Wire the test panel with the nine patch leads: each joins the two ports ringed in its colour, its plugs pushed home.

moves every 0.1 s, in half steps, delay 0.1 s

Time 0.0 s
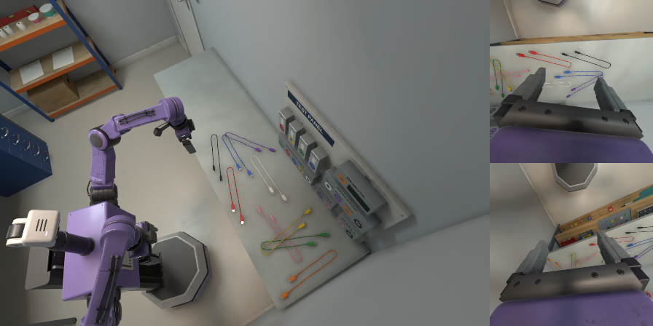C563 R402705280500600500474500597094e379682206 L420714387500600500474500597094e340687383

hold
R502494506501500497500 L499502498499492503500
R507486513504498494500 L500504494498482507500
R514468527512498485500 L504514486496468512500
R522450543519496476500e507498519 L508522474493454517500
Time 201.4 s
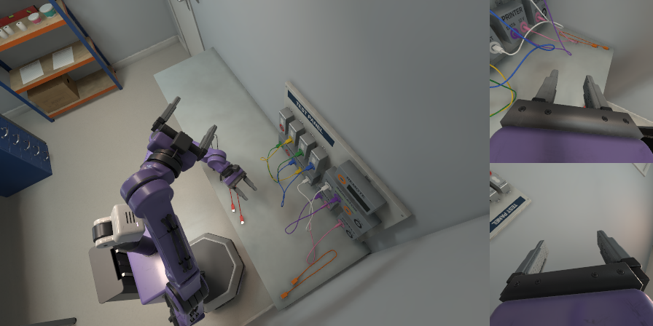C563 R460611341529516594434432532094e443675247 L478762340559551437427500431050e371742411

L420628477497574499500
L435618478500566500500
L448602480500556500500
L467576484500542500500
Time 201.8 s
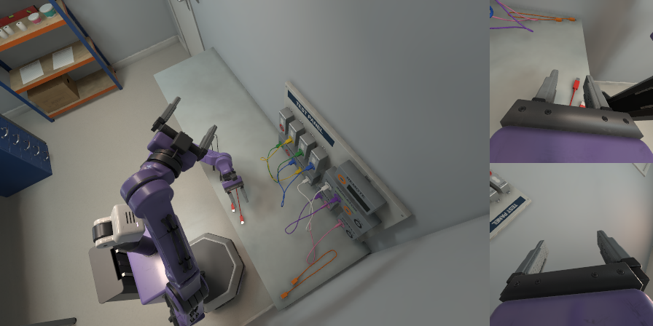C563 R460611341529516594434432532094e443675247 L465783336529550418406501467050e370752410

L478556486501530502500
L491530493
L496516495501508502500
L499504498500502500500
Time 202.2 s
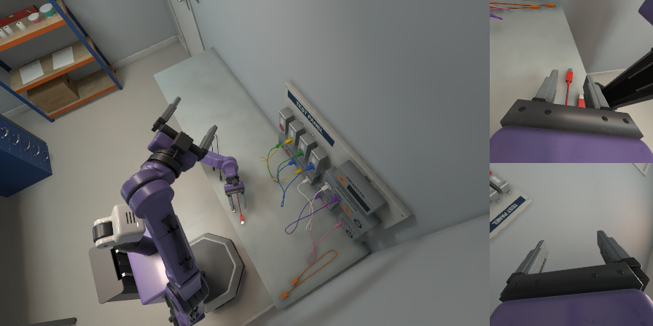C563 R460611340529516594434432532094e443675247 L461792334515550415401500483050e374756409

hold
hold
L503512484500500500479
L505526466500498500500
L508544455
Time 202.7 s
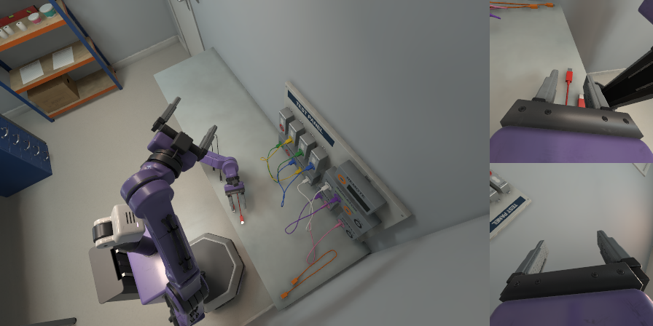C563 R460611340529516594434432532094e443675247 L461793334514550415401500484038e375756409

L508550455
L506550468500498500500
L503540480
L502526493
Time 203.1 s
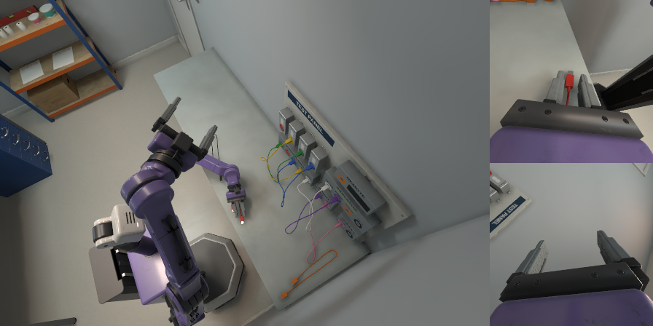C563 R460611340529516594434432532094e443675247 L463800326515550415401500483029e379760407

hold
hold
L500502500500500500471
hold
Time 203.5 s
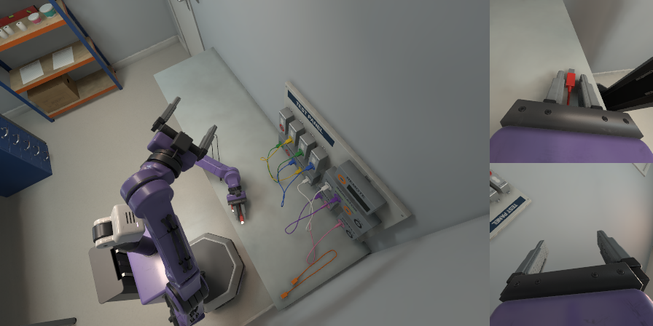C563 R460611340529516594434432532094e443675247 L463803325515550415402500483029e379761407

hold
hold
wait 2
L498476501
L500448506502496499500
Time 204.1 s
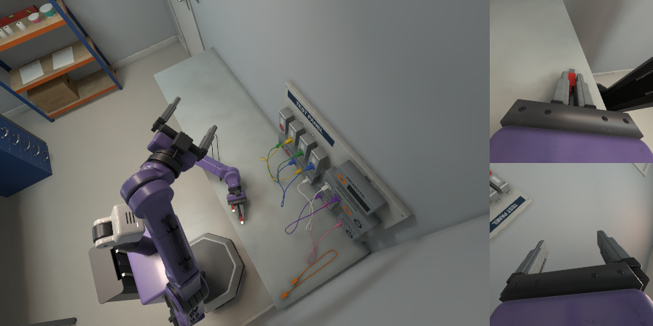C563 R460611340529516594434432532094e443675247 L463803325515550414402500483015e379761407

L509416531502480499500
L518402557500462500500
L530400587500442500500
L541410604498430501500
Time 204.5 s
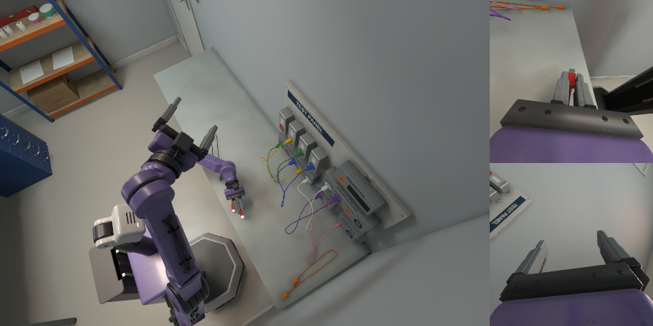C563 R461611340529516594434432532094e443675247 L465790331527550418405500469015e375756409

L547422611499422498500
L548434606499420498500
L544442597500420500500e445470500
L539448586500420500500e460474499
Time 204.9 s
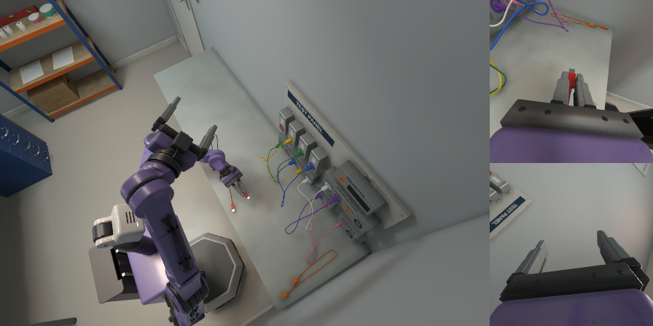C563 R460611341529516594434432532094e443675247 L472777350560550438428501431015e361748411

L531454576500418500500e471476497
L526456567500418500500e487482498
L519460559499418498500
L517466554499418498500
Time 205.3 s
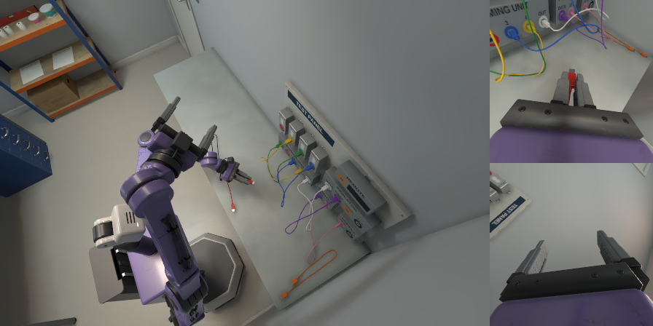C563 R460611341529516594434433532094e443675248 L477769363581551472468500405015e355744411

L517472549499416498500
L519480548499416498500
L532498548499416498500
L550520552500420500500
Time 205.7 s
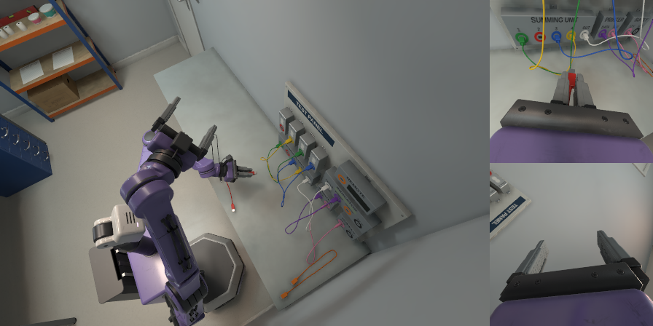C563 R460611340529516594434432532094e443675248 L480765371586550513515500401015e362743411

L580542559500438500500e624512480
L603556565500460500500
L616564572
L614562577
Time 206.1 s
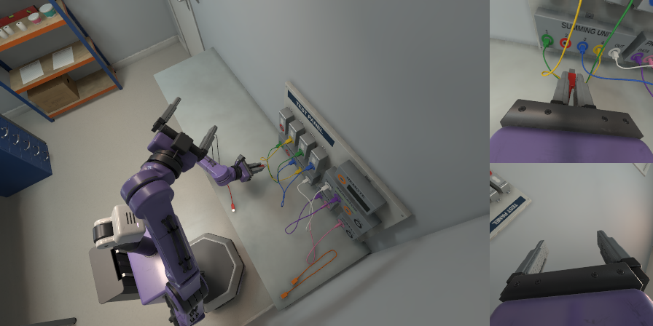C563 R461611340529516594434432532094e443675248 L494771382577550540547500412015e382743409

L595554579
L575544575501500502500
L555534561
L542526542
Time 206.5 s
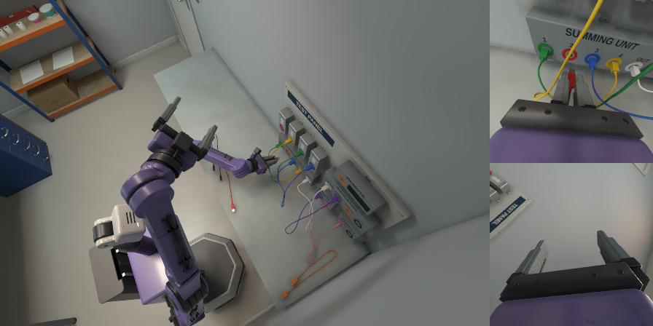C563 R460611341529516594434432532094e443675248 L510779395576550542548500412015e391748406

L525518523
L512510511
hold
L500502500
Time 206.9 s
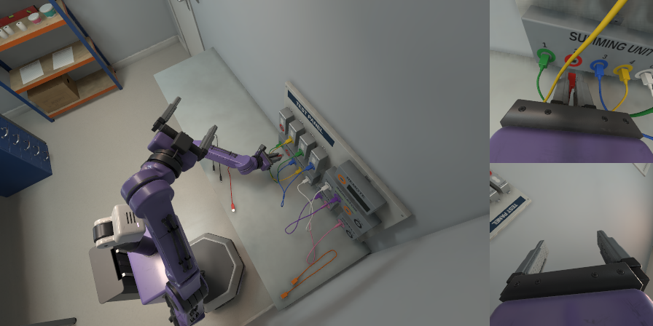C563 R460611340529516594434432532094e443675248 L515782399576550542548500412015e394750404

hold
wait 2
L510502505501500497500
L520502508
L525502510
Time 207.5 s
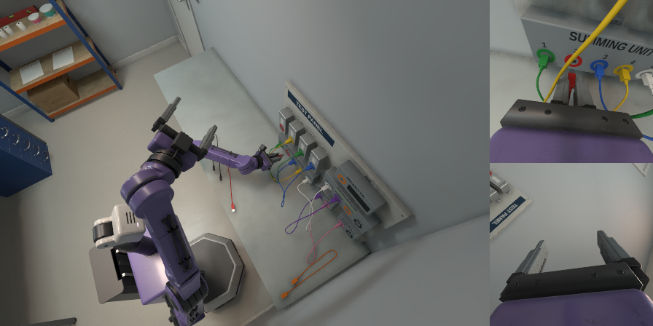C563 R460611340529516594434432532094e443675248 L515782400576550542548500412015e394750404

L525500510
L520500510
L516500509
L515498505
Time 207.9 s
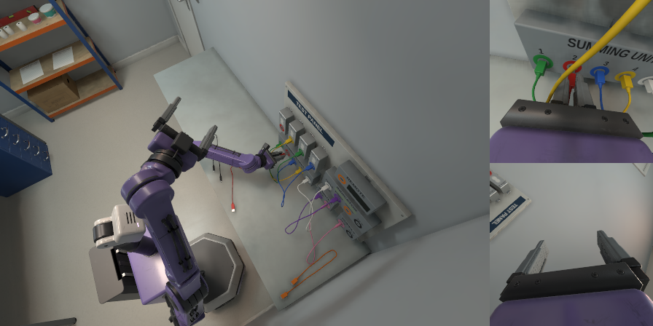C563 R461611340529516594434432532094e443675248 L520782402576549542548500412015e397750403

L513498506501500497500
L510500505
L510500505
hold
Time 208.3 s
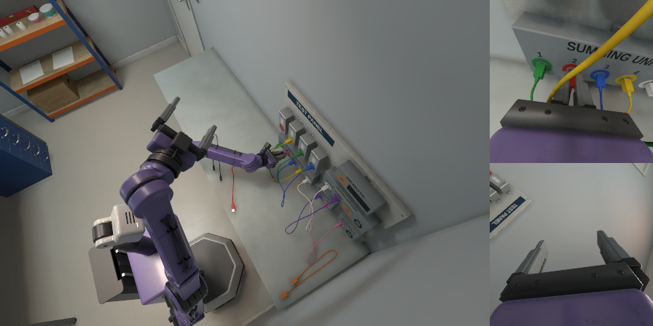C563 R460611340529516594434433532094e443675248 L521782403576549542548500412015e398750402

hold
hold
hold
hold
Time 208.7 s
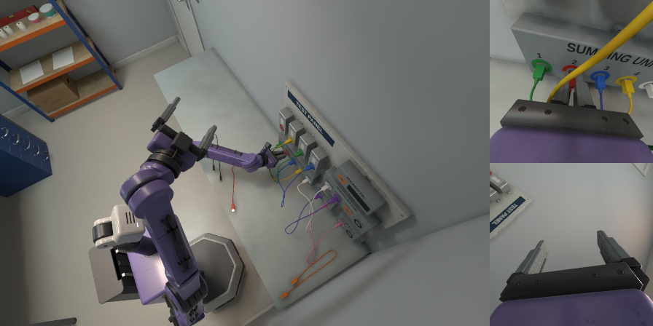C563 R460611340529516594434433532094e443675248 L522782403577549542548500412015e399751402

L510500503
L515500505
L520500508
L523500511
L523500511
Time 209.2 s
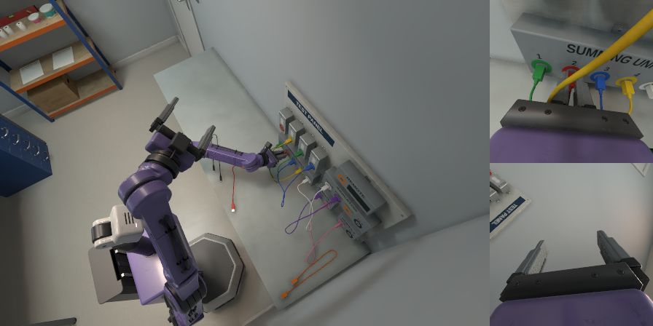C563 R459611340529516594433433532094e443675248 L522782403576549542549500413015e400750401

L523500511
L518500509
L518500509
hold
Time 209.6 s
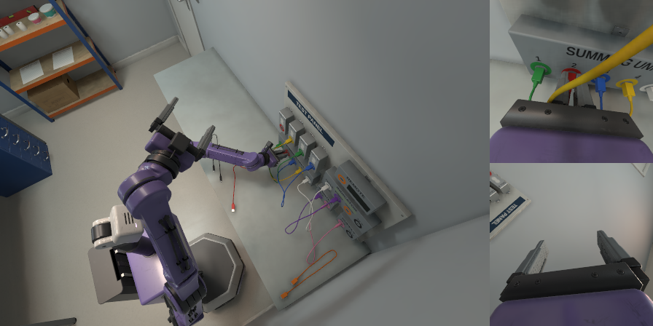C563 R459610340529516594433433532094e443675248 L523782404576550542548500413015e401750401

hold
hold
L513500506
L508500504
L502500499
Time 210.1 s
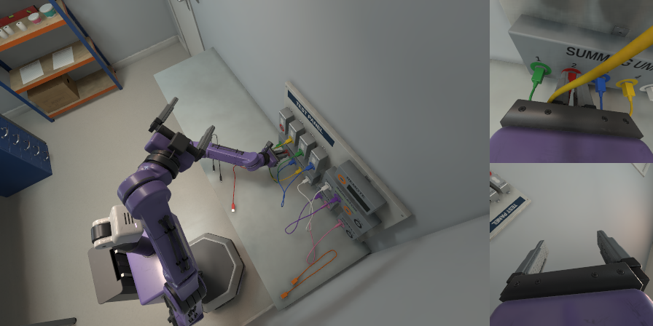C563 R459611340529516594433433532094e443675248 L523782404576550542548500412015e401750401

L499500496
L496500495
hold
hold
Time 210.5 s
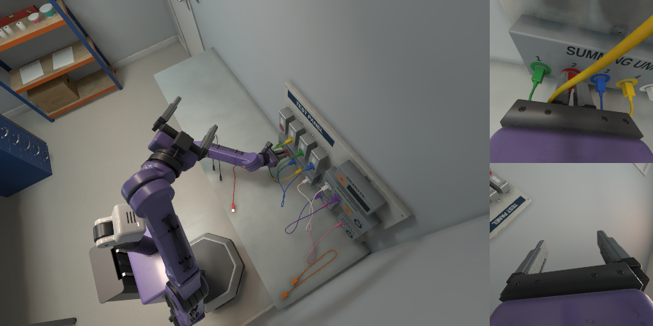C563 R461611341529516594434432532094e443675248 L523782404577548542548500412015e400750401

hold
L499498498
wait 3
L497498499500500500518
hold
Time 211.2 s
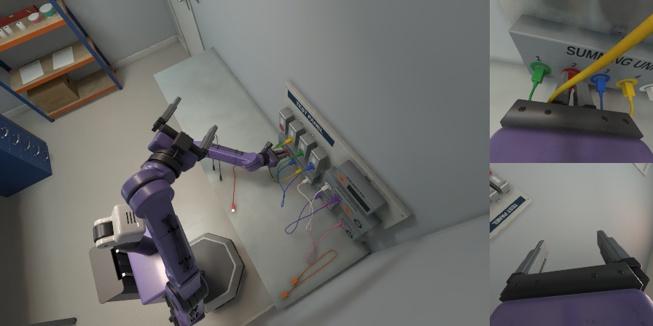C563 R461611341529516594434432532094e443675248 L523782404577548542548500412015e399750401

hold
hold
hold
hold
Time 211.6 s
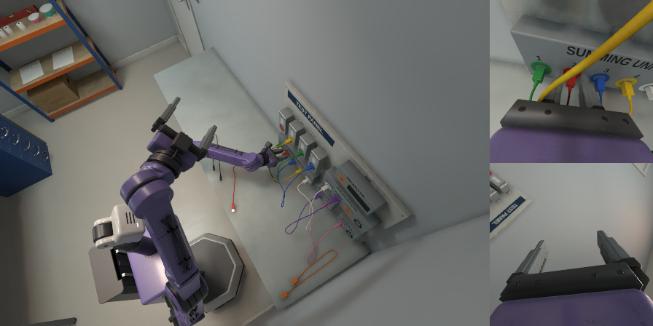C563 R460611340529516594434432532094e443675248 L523782403577548542548500412033e399750401

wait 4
L502500499
hold
hold
hold
L478494486
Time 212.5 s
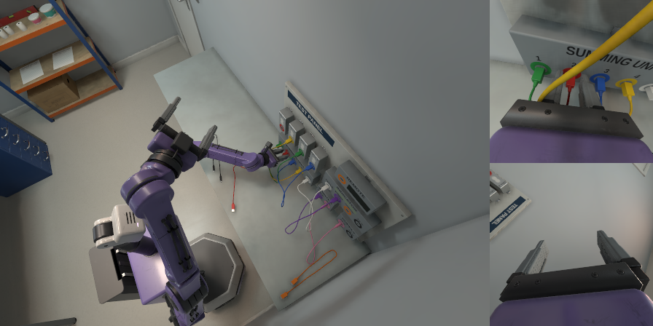C563 R460611340529516594434432532094e443675248 L523782403577548542548500412033e400750401

L453490474
L423480457
L403472447500502500500
L389462437500506500500
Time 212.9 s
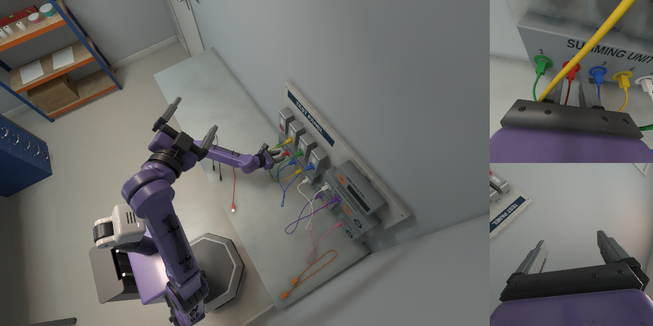C563 R461611341529516594434432532094e443675248 L517781400577548542548500412033e395749404

L381458432499514503500
L386466430497532510500
L399480429495552517517
L414494435493564528500
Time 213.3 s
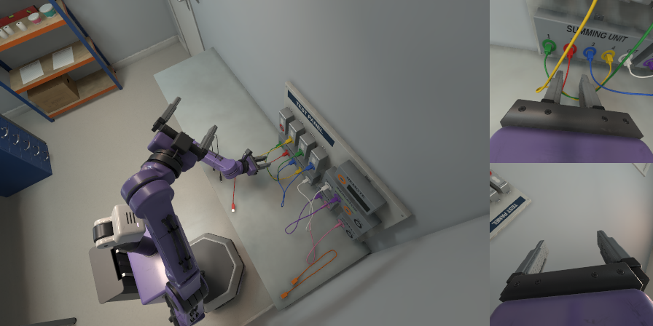C563 R460611340529516594434432532094e443675248 L497774389579550536541500409033e380745409

L424504442493568534500e422488508
L433508447495566540500
L438512450497566541500
L440514451503568539500
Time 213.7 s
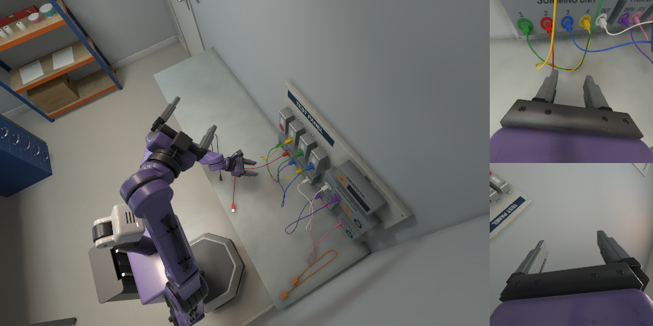C563 R460611341529516594434432532094e443675247 L483774378576565505505501400050e365742411

L439516453506570536500
L440518455507572527500
L440518455504576518500
L444520456499576503500
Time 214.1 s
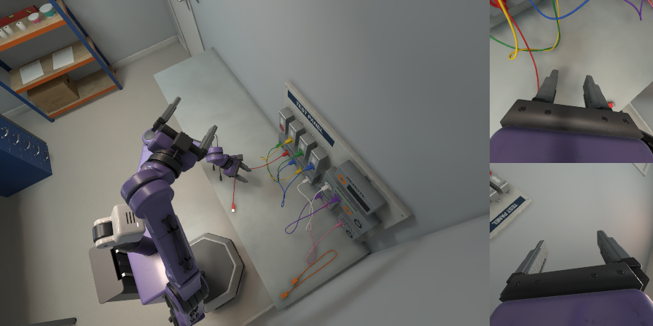C563 R460611340529516594434432532094e443675247 L473777370557579480466501406050e363740411

L449518456490576491500
L453518457481572481500
L456518458473568478500
L458520458467566478500
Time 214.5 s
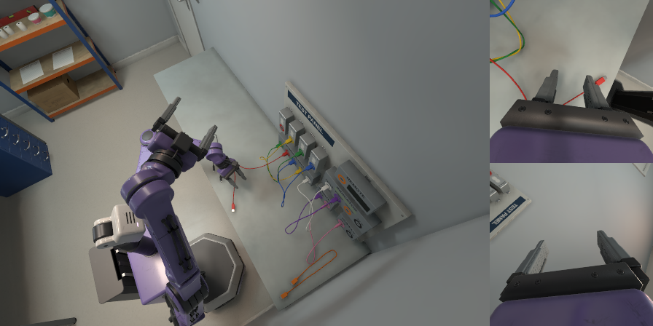C563 R460611340529516594434432532094e443675247 L464781363544577455429500430050e359742411

L460522459465564478500
L463524462464564483500e517534500
L465526466468560486500
L469530471476554492500
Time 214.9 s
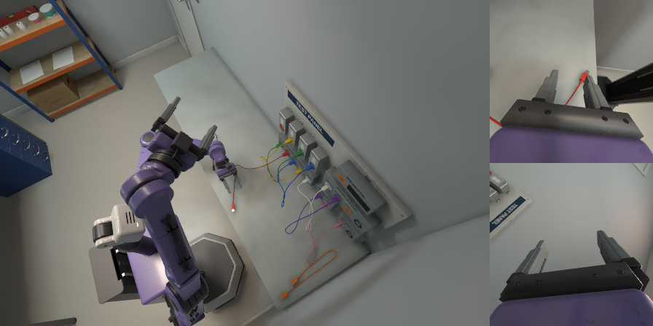C563 R460611340529516594434432532094e443675247 L457784356530561427408499462050e358746411

L474532475483546495500
L482532479491536499500
L488528483496528499500
L493518492
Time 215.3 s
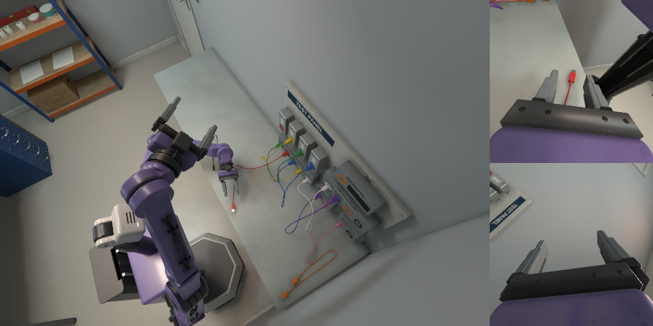C563 R460611341529516594434432532094e443675248 L452790351509550414401500490050e365751411

hold
hold
hold
hold
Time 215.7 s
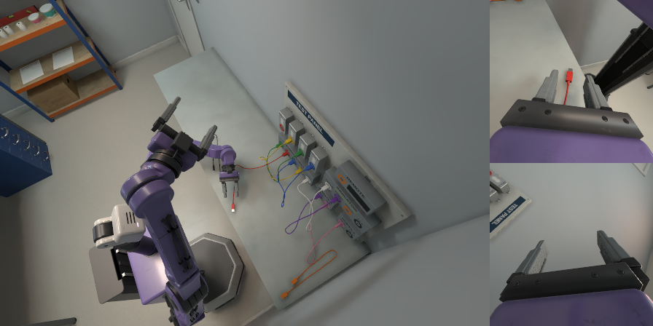C563 R460611341529516594434432532094e443675248 L451792350503550413400500497050e368752410

L502514480500502500479
L503528465
L502546453501504502500
L501552455
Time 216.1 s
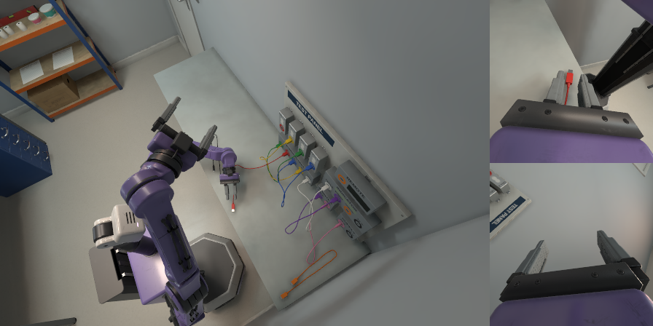C563 R460611341529516594434432532094e443675248 L451795347502550413400500498029e369752410

L501548468
L500540481
L499526492
hold
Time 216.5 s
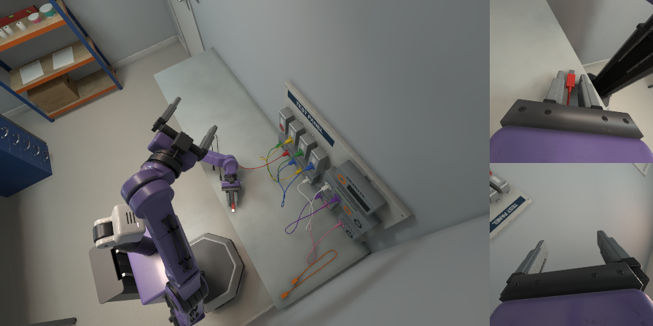C563 R460611340529516594434432532094e443675248 L452803342501550413400499499029e372756409

hold
L500502500502500499471
hold
hold
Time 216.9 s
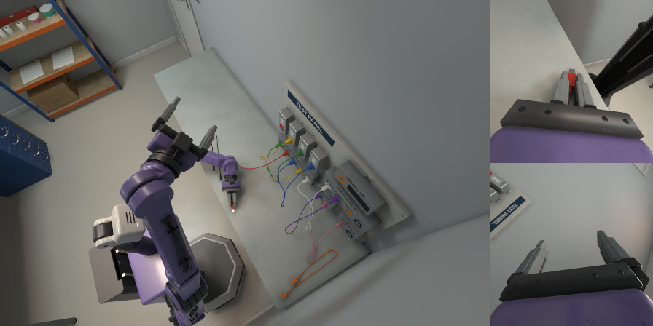C563 R460611340529516594434432532094e443675248 L452803341501550413400500499015e372756409

hold
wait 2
L501480502
L502454506500496500500
L512418515500482500500
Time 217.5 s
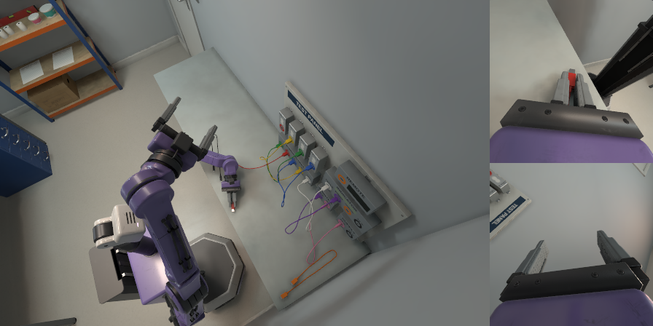C563 R460611341529516594434432532094e443675248 L452802342501550414400500499015e372756409

L518396528500466500500
L528382543500446500500
L534376556498434501500
L541380564497428499500
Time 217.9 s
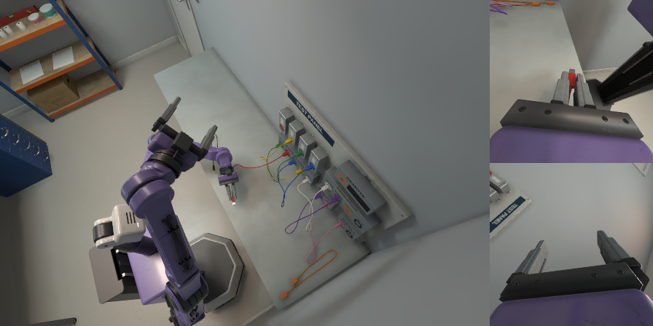C563 R460611340529516594434432532094e443675248 L455785347520551416403500477015e364750411

L543388568497426499500
L544400571500424500500
L545406573500424500500
L546412577500424500500
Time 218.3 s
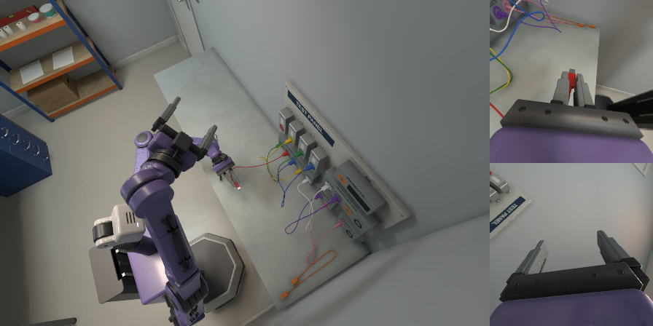C563 R460611341529516594434432532094e443675248 L462766359554551433422500437015e351744410

L547416579499424498500
L547422581499424498500
L548428583500422500500
L551434584500422500500
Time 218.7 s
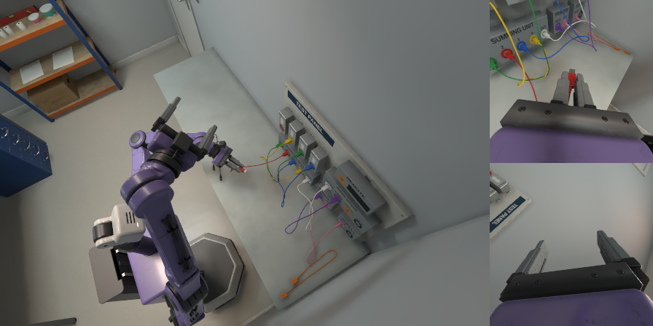C563 R460611341529516594434432532094e443675248 L470752372578550463457500410015e347740409

L551440586500422500500e545482508
L554444589499422498500e562482508
L558452592499422498500
L567464595500422500500
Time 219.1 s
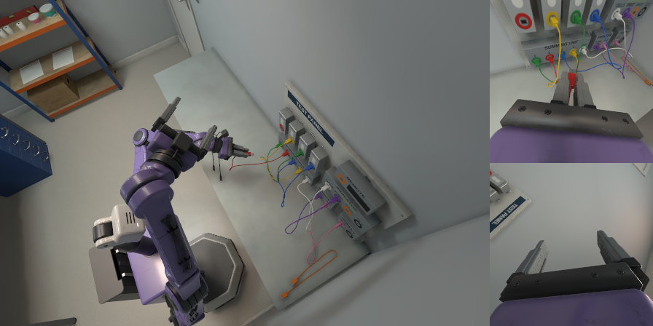C563 R460611340529516594434432532094e443675248 L479742387586550500500500400015e353737410

L575478594500424500500
L588500588500436500500
L595518577502452499500
L590528564503472501500
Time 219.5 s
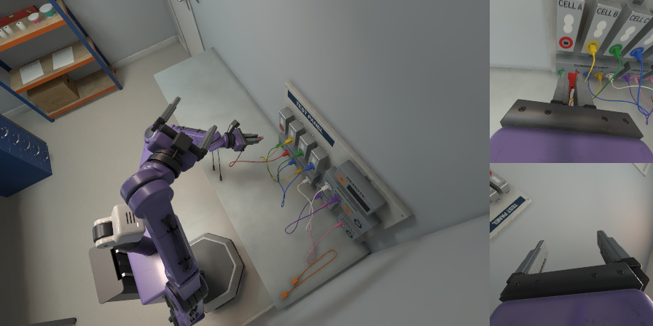C563 R460611340529516594434432532094e443675248 L492738403580550534540499408015e369732410

L579530551
L561526536
L545522525
L525514512500500500500
